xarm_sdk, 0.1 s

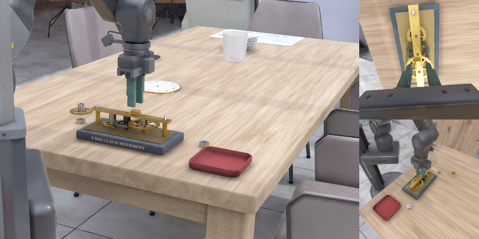R 333 -377 871, 0 0 -100, 75 -66 0, 30. Base. Camera -1093 -39 1301, 90 -29 -31, -29 -95 4
arm.set_servo_cartesian([333.3, -377.3, 870.6, 179.9, -0.3, 48.9])
arm.set_gripper_position(230)
base.move(0.0, 0.0, 0.0)

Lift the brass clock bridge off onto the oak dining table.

arm.set_servo_cartesian([332.9, -377.2, 870.6, 179.8, -0.2, 48.8])
base.move(0.0, 0.1, 0.0)
